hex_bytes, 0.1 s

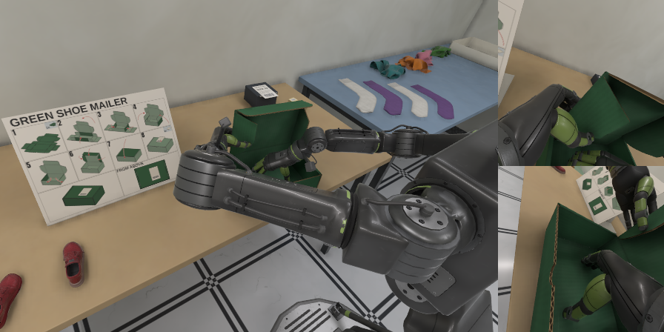R 160 721 737, -2 100 1, -100 -2 4, 96, tips 17 -9 122, 21 105 124, 4 107 125, -13 107 122, -28 103 103. L 41 581 792, 75 37 55, 60 -4 -80, 47, tips 14 -8 124, 21 -69 126, 4 -69 125, -12 -70 122, -27 -70 109. Base. Camera 1516, 8 66 75, 99 -12 0

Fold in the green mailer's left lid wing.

8008008008008008000168008008008008008008008008008008008008008008008088018107F68097F391980080080080081A800800814800800814800800814800800800800
